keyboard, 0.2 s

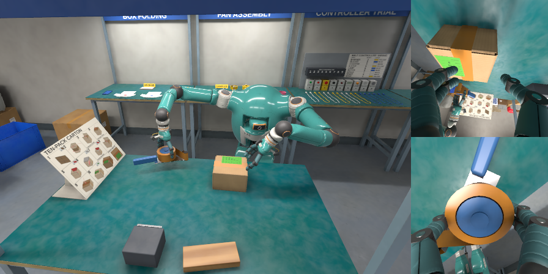R -238 663 1081, 0 100 0, -65 0 76, 99, tips 0 -58 146, 12 58 147, -12 58 147. L 203 594 875, -56 82 16, -14 9 -99, 77, tips 0 48 146, 12 -47 147, -12 -46 147. Base. Camera 765, -1 46 89, 100 1 0

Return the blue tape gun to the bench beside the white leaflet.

R> x15 L> x1 B 6 -11 0.5
